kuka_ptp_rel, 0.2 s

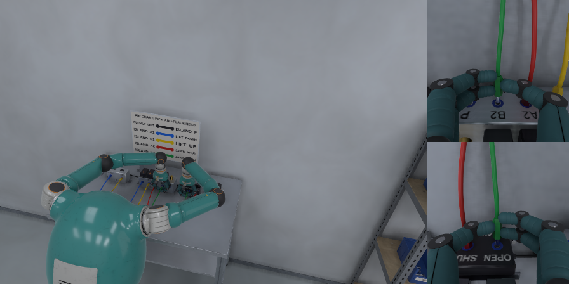R joints 78 60 -55 94 83 -93 -44, 519 -238 41, -1 0 -100, -4 100 0, 4, tips 0 -12 130, 12 9 132, -12 10 131. L joints 101 16 -72 62 84 -89 -26, 520 -77 41, 0 1 -100, 4 100 1, 5, tips 0 12 129, 12 -9 132, -12 -10 132. Torso joints 451. Base. Camera -813 -580 1258, 84 13 -52, 20 -98 8

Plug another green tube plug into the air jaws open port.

R: PTP_REL {A1 0.34, A2 -0.60, A3 -0.12, A4 -1.24, A5 -0.16, A6 -0.04, A7 -0.62}
R: GRIP(0.0)
L: PTP_REL {A1 0.15, A2 -0.52, A3 0.06, A4 -1.63, A5 -0.03, A6 0.07, A7 -1.08}
L: GRIP(0.0)
